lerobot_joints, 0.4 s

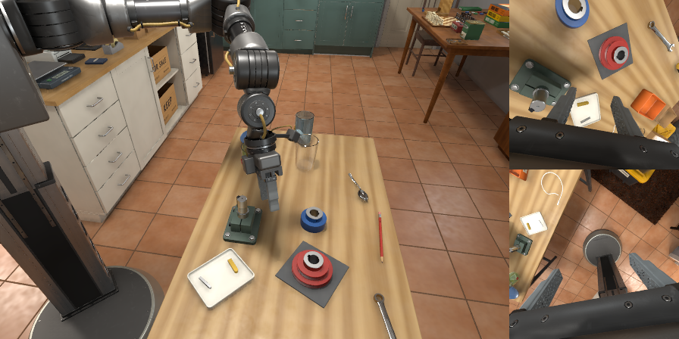R joints 151 -5 -117 105 -38 50 -151, 386 33 473, 0 0 -100, 0 -100 0, 110. L joints 93 78 -110 104 -53 -9 5, 485 521 162, 35 -7 -93, 89 -30 35, 58. Torso joints 869. Camera 876 211 648, -64 44 -62, 57 82 -1
{"right_j1.pos": 150.9, "right_j2.pos": -4.9, "right_j3.pos": -117.0, "right_j4.pos": 104.9, "right_j5.pos": -38.5, "right_j6.pos": 50.1, "right_j7.pos": -150.9, "right_grip.pos": 100, "left_j1.pos": 92.7, "left_j2.pos": 77.9, "left_j3.pos": -109.9, "left_j4.pos": 104.4, "left_j5.pos": -52.7, "left_j6.pos": -8.5, "left_j7.pos": 5.2, "left_grip.pos": 52, "t1.pos": 868.7}

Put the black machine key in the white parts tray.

{"right_j1.pos": 150.9, "right_j2.pos": -4.9, "right_j3.pos": -117.0, "right_j4.pos": 105.0, "right_j5.pos": -38.5, "right_j6.pos": 50.0, "right_j7.pos": -150.9, "right_grip.pos": 100, "left_j1.pos": 86.5, "left_j2.pos": 96.1, "left_j3.pos": -110.3, "left_j4.pos": 125.5, "left_j5.pos": -39.3, "left_j6.pos": -18.5, "left_j7.pos": 28.4, "left_grip.pos": 52, "t1.pos": 868.8}
